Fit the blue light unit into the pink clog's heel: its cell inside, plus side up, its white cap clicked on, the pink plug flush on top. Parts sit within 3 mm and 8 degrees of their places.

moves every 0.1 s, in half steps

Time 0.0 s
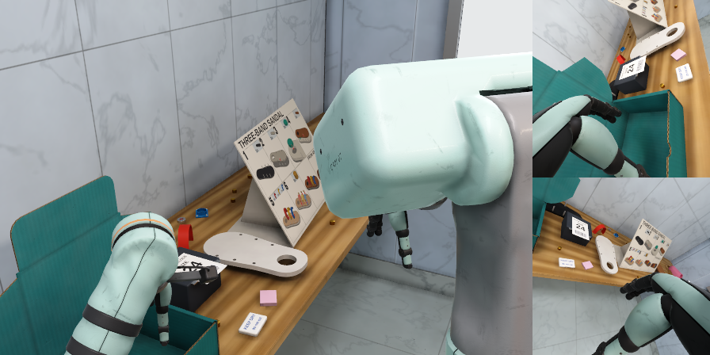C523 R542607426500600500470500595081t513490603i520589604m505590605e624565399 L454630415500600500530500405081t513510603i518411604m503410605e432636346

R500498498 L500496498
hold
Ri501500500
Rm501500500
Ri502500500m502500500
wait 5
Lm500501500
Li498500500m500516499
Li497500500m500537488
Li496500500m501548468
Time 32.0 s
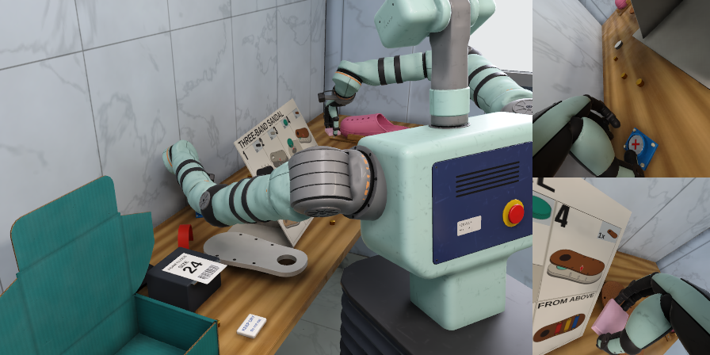C523 R543627625500600500481500598041t513511605i519565605m506564605e616571573 L448666588500600500481500402023t514485591i513437592m505463561e472625499

L502446496m500500502
L502458496
L502474498500500498500
hold
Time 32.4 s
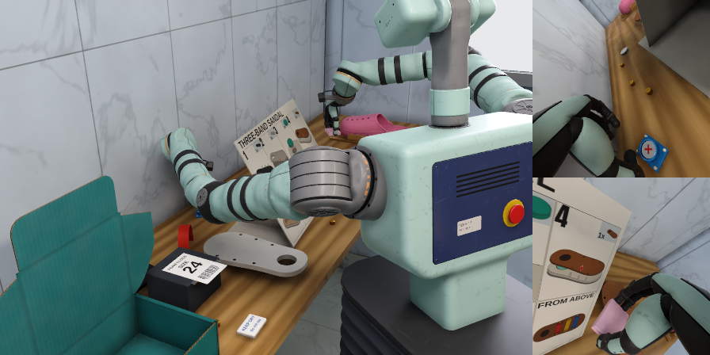C523 R543627625500600500481500598041t513511605i519565605m506564605e616571573 L448659588500600500481500402023t514485590i513436592m505464562e470623499

hold
hold
Lt500500501i500499501m500500501
Lt500504507i500494508m499499510
Lt501512513i501484513m499490528
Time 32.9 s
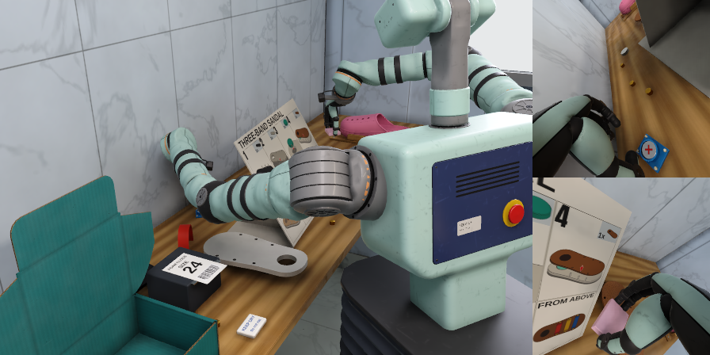C523 R543627625500600500481500598041t513511605i519565605m506564605e616571573 L448659588500600500481500402027t514487594i513432597m505464568e470623499

Lt501521512i505479511m499465540
Lt499520507i506483505m501454533
Lt499513501i504491500m501458516
Lt498507499i503497499m501474502
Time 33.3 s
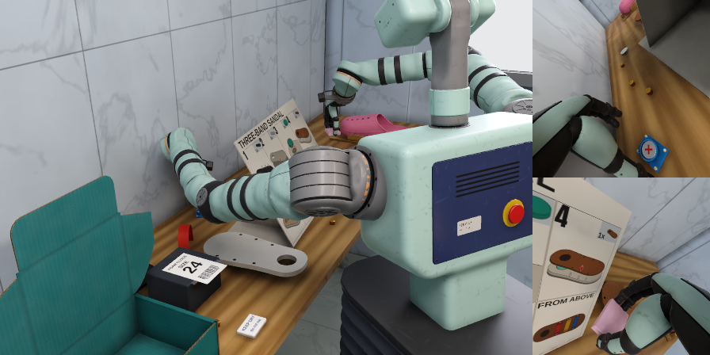C523 R543627625500600500481500598041t513511605i519565605m506564605e616571573 L448659588500600500481500402080t514508604i518412605m505418606e470623499

hold
hold
R498494496500506500500 L504490496502494500500
R492490490500514500500 L504482496502488500500
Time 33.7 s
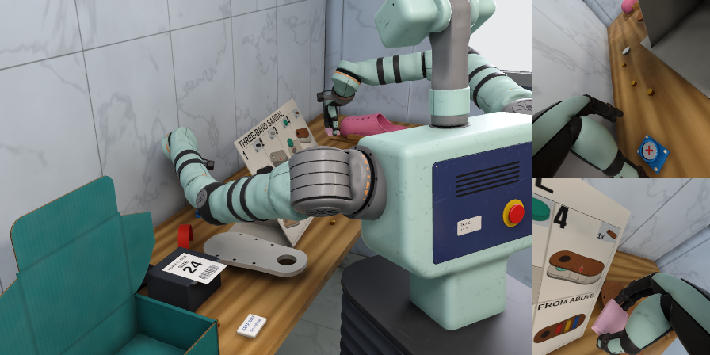C523 R542626625500600500485500599041t513511605i519565605m506564605e616571573 L448658588500600501484501401081t512511603i520414605m505411605e470624498

R478478480500520500500 L502470496500480500500
R460466470500522500500 L500458494500474500500
R448458460500524500500 L500438494500470500500
R440454454500526500500 L500420494500468500500
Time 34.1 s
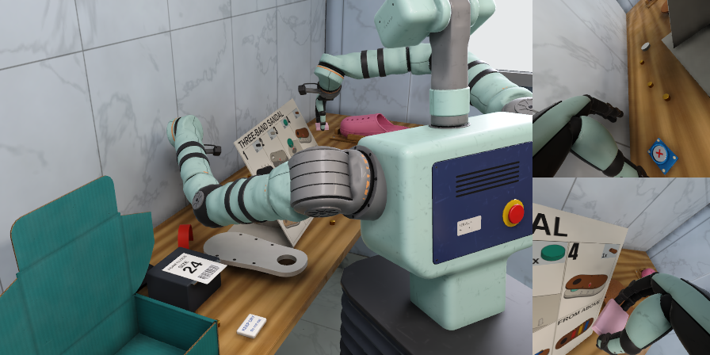C523 R533619618500600500502500600041t513511605i519565605m506564605e605566570 L448648587500600500505500400081t512511603i520414605m505411605e468624496

R438452452500526500500 L500408492500466500500
R440452454502524500500 L500402492500468500500
R450458460502524500500 L500398494500470500500
R462468468500522500500 L500398492500470500500
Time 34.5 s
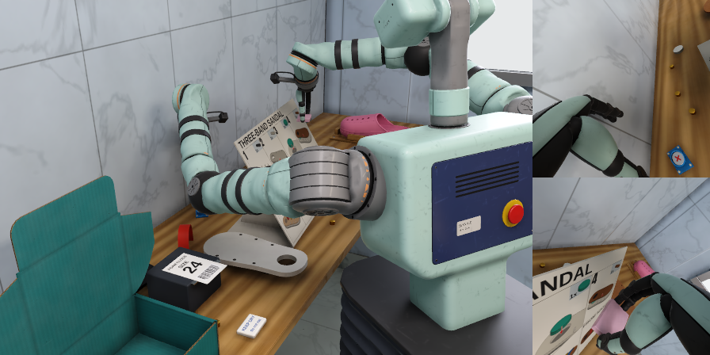C523 R520610609500600500521500598041t513511605i519565605m506564605e588562561 L447627586500600501529501404081t512511603i520414605m505411605e466617499

R478480480500518500500 L500400492498470500500
R494488492502514500500 L502398494498470500500
R502494498 L504398494500470500500
R504498498 L504402494500470502500
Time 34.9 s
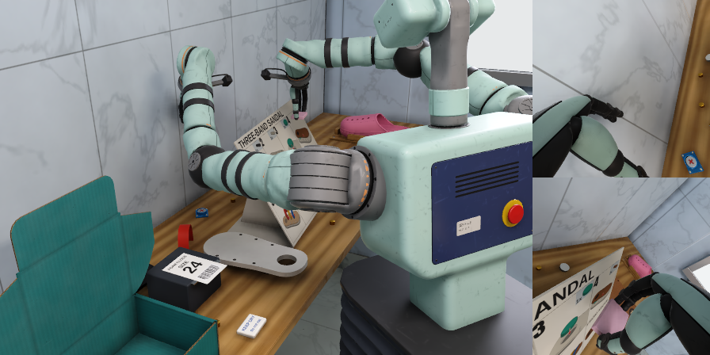C523 R517609608500600501529499596041t513511605i519565605m506564605e581562557 L446605585500600500550500413081t512511603i520414605m505411605e467605504

L502410494500468502500
L502422492500466500500
L502442494500470500500
L502462496500474502500
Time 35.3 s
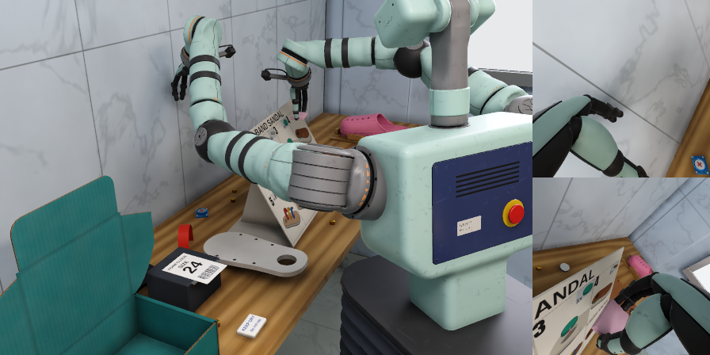C523 R517609608500600501529499596041t513511605i519565605m506564605e581562557 L446591584500600500569500427081t512511603i520414605m505411605e470594509

L502478496500480502500
L504488496500486500500
L504496498500492500500
hold
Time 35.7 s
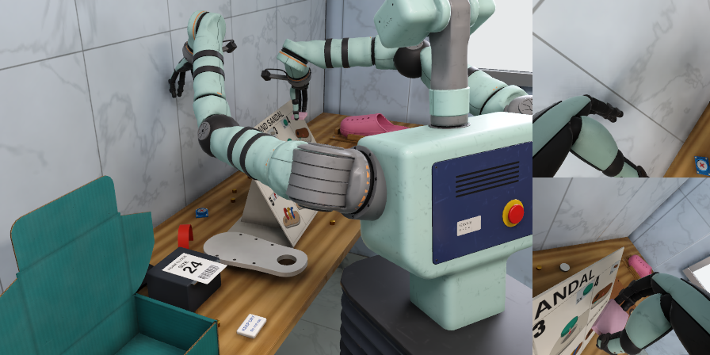C523 R517609608500600501529499596041t513511605i519565605m506564605e581562557 L446589584500600500575500434081t512511603i520414605m505411605e472591511

hold
L504496496
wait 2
R506496498
hold
R506498498
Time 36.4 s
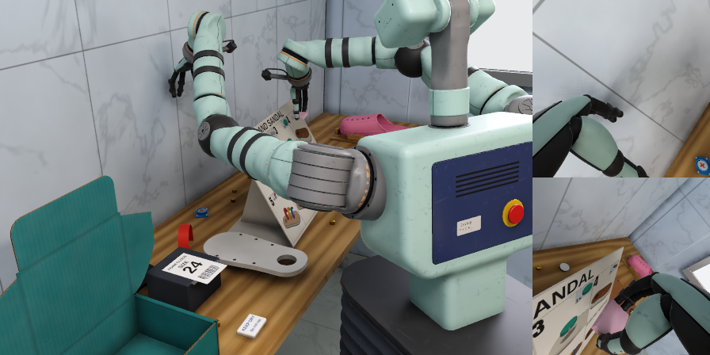C523 R518609608500600501529499596041t513511605i519565605m506564605e581562557 L446589584500600500575500434081t512511603i520414605m505411605e472591511

hold
Rt499510499i500496499m500494499
hold
hold
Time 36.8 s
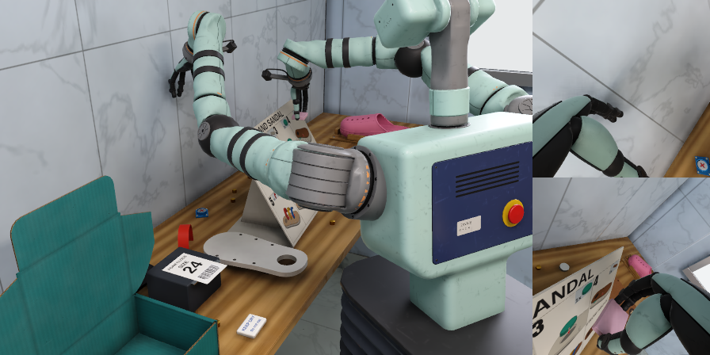C523 R518609608500600501529499596041t512511604i520564605m506564605e582562557 L446589584500600500575500434081t512511603i520414605m505411605e472591511

B501499500
B502496502
B503491504
B505486506
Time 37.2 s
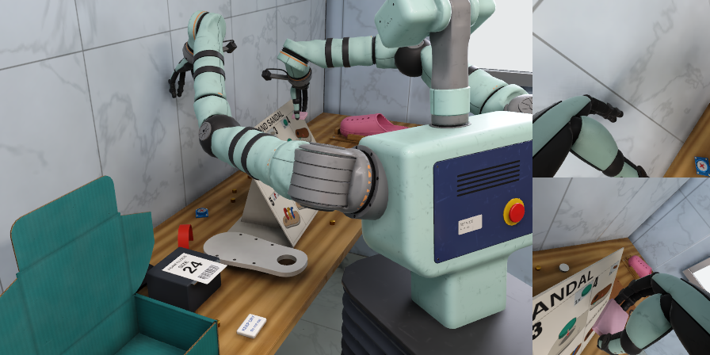C523 R518609609501600501528499596041t512511604i520564605m506564605e582562558 L446589584500600500576500435081t512511603i520414605m505411605e473591511

R508498500498500502500 B507481508
B509476510
Rt501510499i500496500 B511472512
B512468513
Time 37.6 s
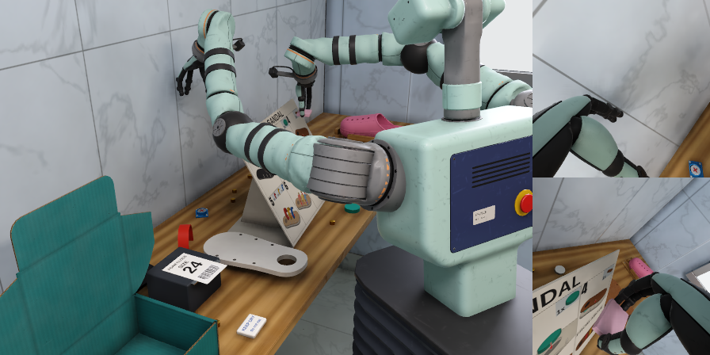C523 R522609616500600500525500597041t512511604i520565605m506564605e587562566 L451589589500600500578500437081t512511603i520414605m505411605e479591516

B514463515
B516459517
B517456519
R506498502 B518453520
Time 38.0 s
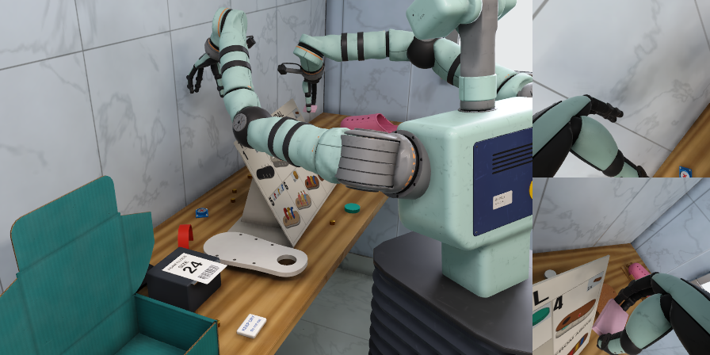C523 R527609627500600500520500598041t512511604i520564605m506564605e595562580 L458589596500600500581500442081t512511603i520414605m505411605e489591525

B520449521
B522446523
B523443524
Rt502510499 B523441525
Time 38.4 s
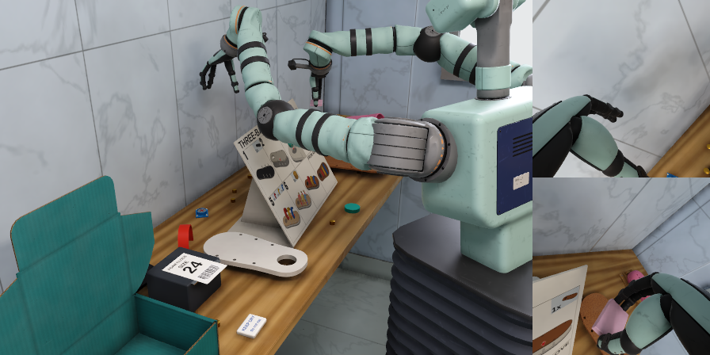C523 R533609642500600500513500599041t512511604i520564605m506564605e603562600 L466589606500600500585500448081t512511603i520414605m505411605e502591537

B524438526
B525436527
B526435527
B526434528
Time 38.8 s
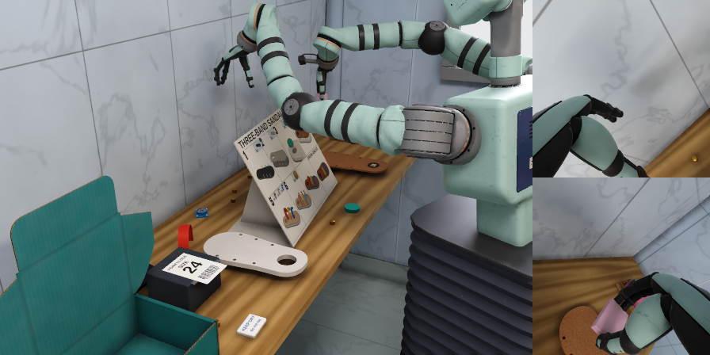C523 R538609660500600500504500600041t513511605i520565605m506564605e612562623 L475589619500600500589500455081t512511603i520414605m505411605e516591552

B527433528
B527432529
B527432529
B527432529
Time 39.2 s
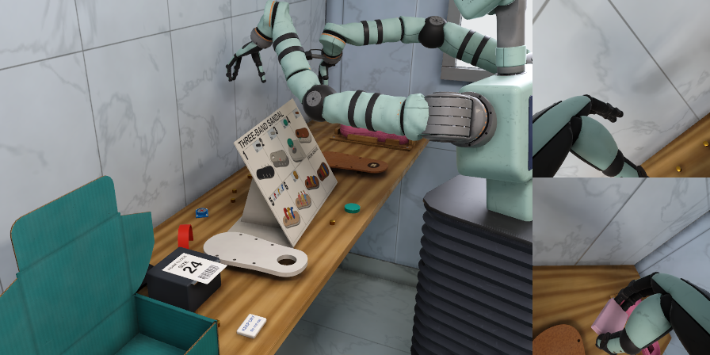C523 R542609679500600500495500600041t513511605i520565605m506564605e619562649 L482589633500600500593500463081t512511603i520414605m505411605e530591570

B527432528
B527433528
B527434528
B526435527
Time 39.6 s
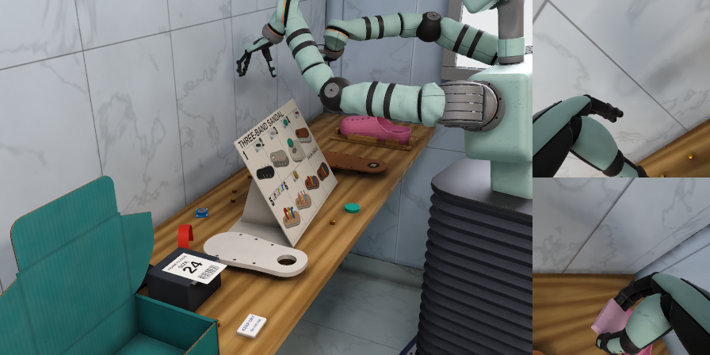C523 R545609699500600500487500599041t513511605i520565605m506564605e623562676 L489589647500600500596500471081t512511603i520414605m505411605e542591589

B525437527
R504496498 B524440526
B523442525
B522444523
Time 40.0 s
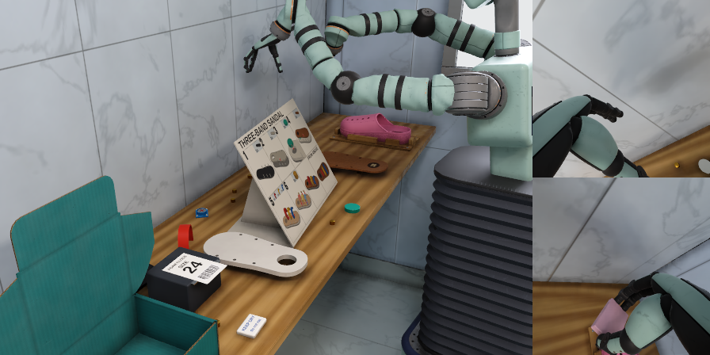C523 R545609716500600500479500598041t513511605i520565605m506564605e626562700 L494589660500600500598500479081t512511603i520414605m505411605e551591607

Rt499511499 B521447522
B520450521
B518453520
B516457518
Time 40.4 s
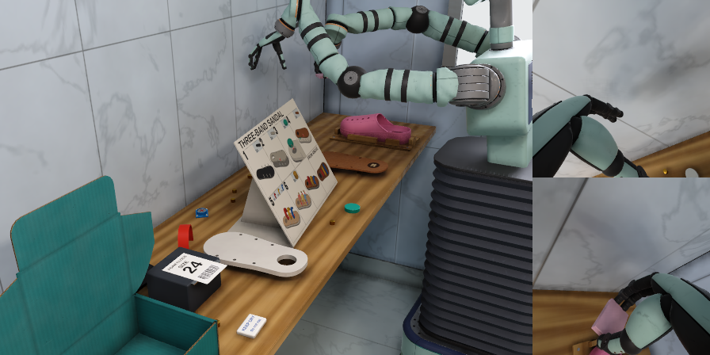C523 R545609731500600500473500596041t512511605i520564605m506564605e626562720 L497589672500600500599500485081t512511603i520414605m505411605e558591622

B515461516
B514465515
B512469513
B510474511
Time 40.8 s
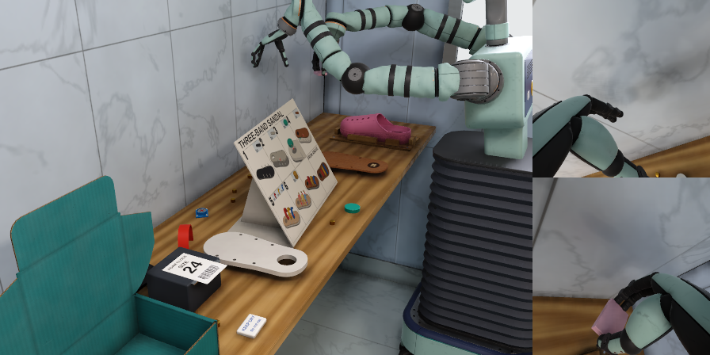C523 R544609741500600500469500595041t512511605i520564605m506564605e626562734 L499589680500600500599500489081t512511603i520414605m505411605e562591633

B508478509
B506483507
B505488506
B503493504
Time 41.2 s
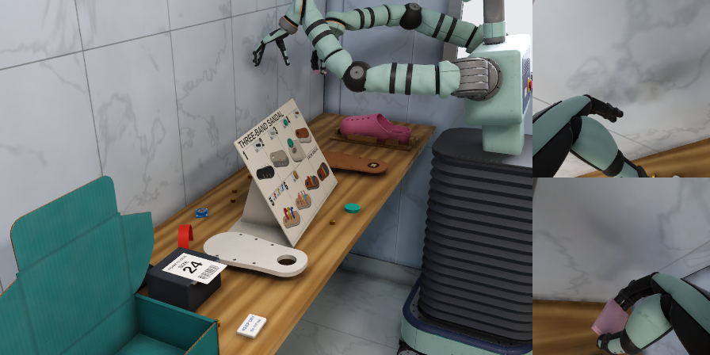C523 R543609745500600500467500594041t512511605i520564605m506564605e625562741 L500589683499600500600501492081t512511603i520414605m505411605e564591639

Rt501510499 B501497501
hold
hold
hold
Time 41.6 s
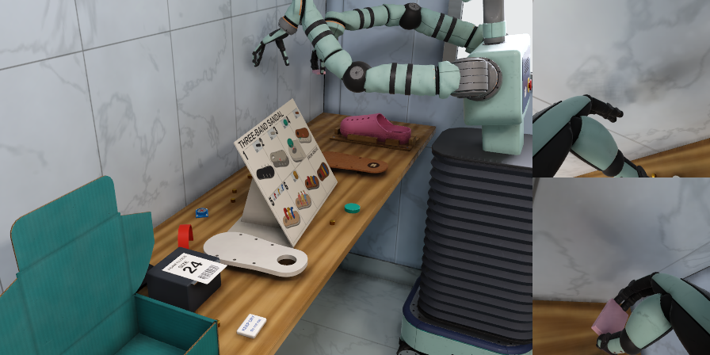C523 R543609745500600500467500594041t513511605i520564605m506564605e625562742 L499589683500600500600500492081t512511603i520414605m505411605e564591639

hold
hold
hold
hold
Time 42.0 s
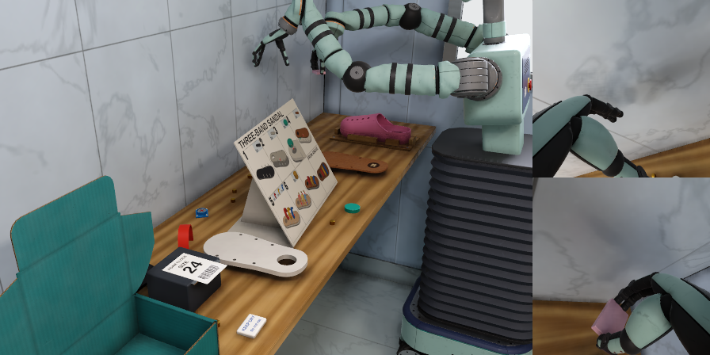C523 R543609745500600500467500594041t513511605i520564605m506564605e625562742 L499589683500600500600500492081t512511603i520414605m505411605e564591639

L504500498500492500500t500490501i500504500m500506500
L504506496500484500500t500485501i500509500m500511500
L504520494500478500500t500485501i500509500m500513500
L504538490500472500500t500488500m500512500
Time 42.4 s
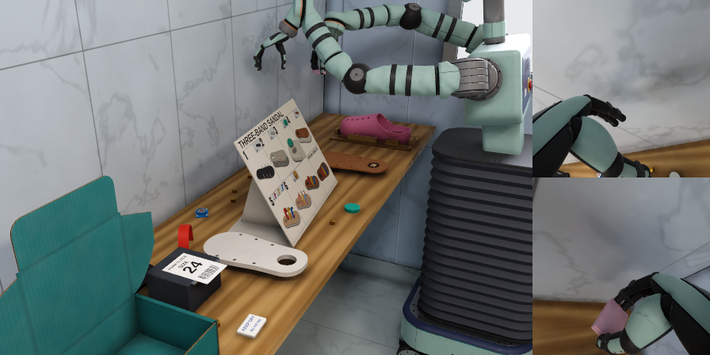C523 R543609745500600500467500594041t513511605i520564605m506564605e625562742 L499593682500600500600500505061t513497604i520424606m505422605e564593640

L500564482500466500500t500494500i500507499m500512500
L500584476500464500500t500494500i500508499m500505500
L498594474500466500500i500503500m500505500
L498598472500468500500i500504500
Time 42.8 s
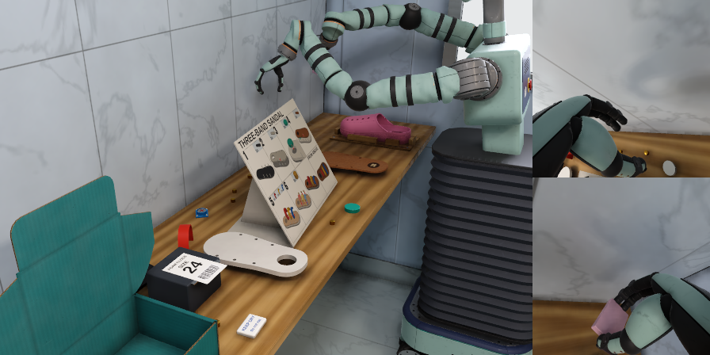C523 R543609745500600500467500594041t513511605i520564605m506564605e625562742 L498612677500600500595500531047t513490604i520430605m505431605e565605639

L500600472500470500500t501491499i500503500m500505499e508552480
L500598470498472500500t500499500i500502500m500501500
L498598470498470500500t500493500i500503500m500504500
L498598472500470500500t500503501i501500500m500499501
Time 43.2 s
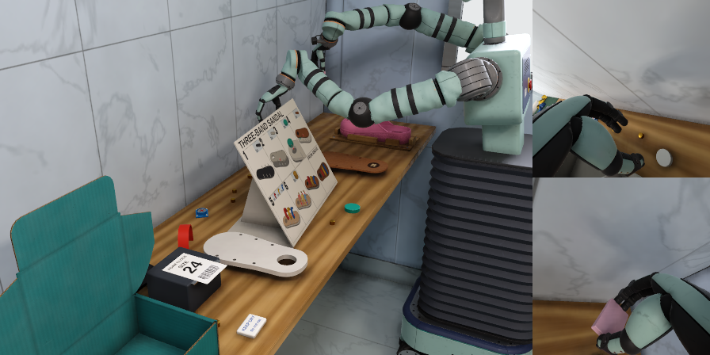C523 R543609745500600500467500594041t513511605i520564605m506564605e625562742 L497635670500600500585500552039t513485604i520433605m505434605e568617635

L498598472500468500500t500503500
L498594472500466500500i500499500
L500576480500468500500
L502556486500472502500
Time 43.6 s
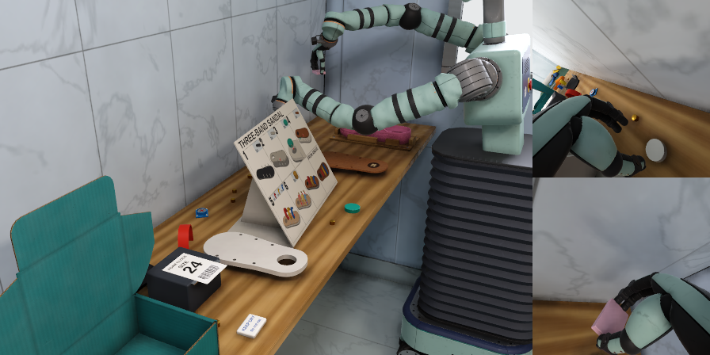C523 R543609745500600500467500594041t513511605i520564605m506564605e625562742 L495655665500600500570500571044t513489604i520432605m505433605e571623635

L504532492500478502500
L506516496500484500500
L504504500
L504498500
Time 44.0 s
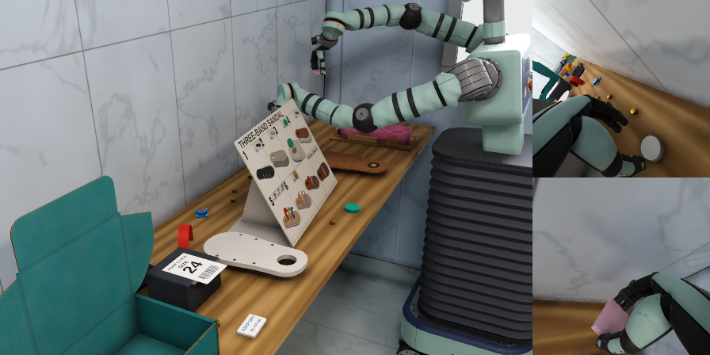C523 R543609745500600500467500594041t513511605i520564605m506564605e625562742 L495659664500600500563500578044t513489604i520432605m505433605e571622637

hold
hold
L502514500
L500530500
L502538500
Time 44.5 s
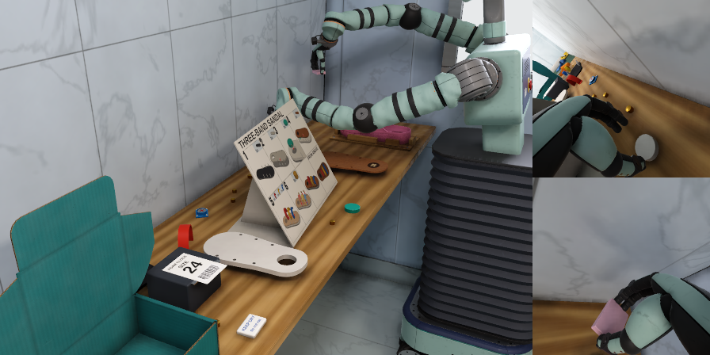C523 R543609745500600500467500594041t513511605i520564605m506564605e625562742 L495663664500600500563500578044t513489604i520432605m505433605e571623638

L502540500
L504534500
L504524500
L506514500
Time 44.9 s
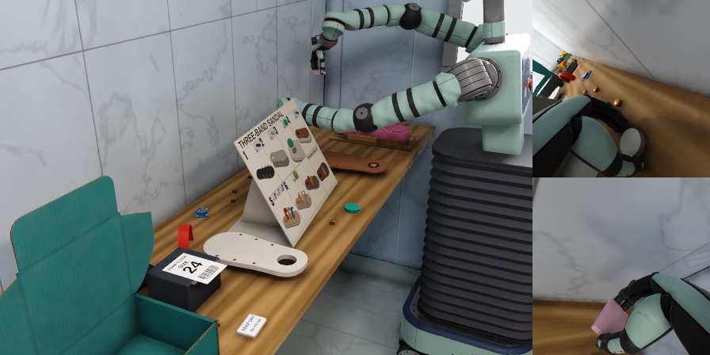C523 R543609745500600500467500594041t513511605i520564605m506564605e625562742 L495672664500600500563500578044t513489604i520432605m505433605e572623639

L506506500
hold
L504496500
hold
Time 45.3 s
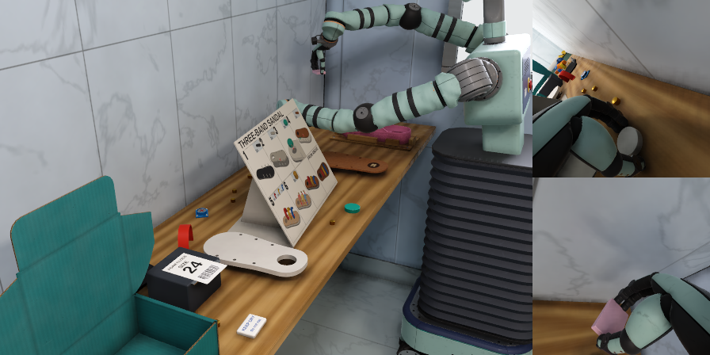C523 R543609745500600500467500594041t513511605i520564605m506564605e625562742 L495673664500600500563500578044t513489604i520432605m505433605e572623640

hold
Lt500497500i500503500m500503500
Lt500494500i500505500m500505500
hold
Lt500495500i500505500m500505500
